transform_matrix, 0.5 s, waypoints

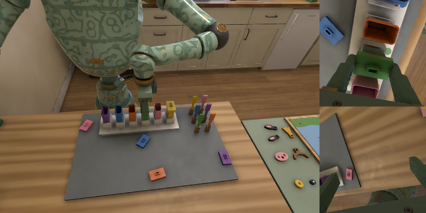R 427 -279 245, 30 37 -88, 0 -92 -39, 110. L 354 217 115, 0 0 -100, -99 -11 0, 53. Base. Camera 850 251 626, -69 4 -72, 1 100 4
right matrix: 0.955 -0.002 0.298 0.427 -0.119 -0.920 0.374 -0.279 0.273 -0.392 -0.878 0.245; gripper: 0.110
left matrix: 0.114 -0.993 -0.002 0.354 -0.993 -0.114 -0.004 0.217 0.004 0.002 -1.000 0.115; gripper: 0.053
base: 0.000 0.000 0.000

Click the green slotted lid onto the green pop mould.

right matrix: 0.956 -0.003 0.293 0.428 -0.116 -0.922 0.370 -0.278 0.269 -0.388 -0.882 0.246
left matrix: 0.114 -0.994 -0.004 0.355 -0.993 -0.114 -0.007 0.219 0.007 0.004 -1.000 0.112; gripper: 0.046
base: 0.000 0.000 -0.001
